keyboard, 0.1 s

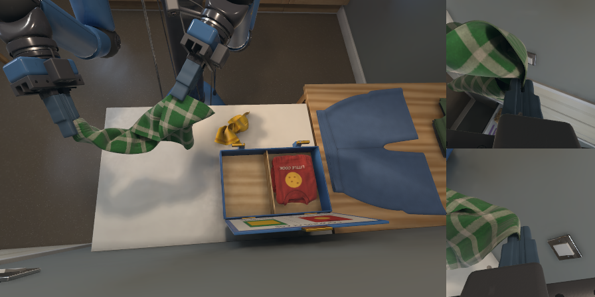R -251 405 165, 33 48 -81, -35 -74 -58, 2. L -55 388 240, -46 40 -79, -21 -92 -35, 3. Base. Camera 947, 7 95 31, 100 -7 0

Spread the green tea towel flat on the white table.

R> r2 w1 j3 x2 L> d1 f2 x2
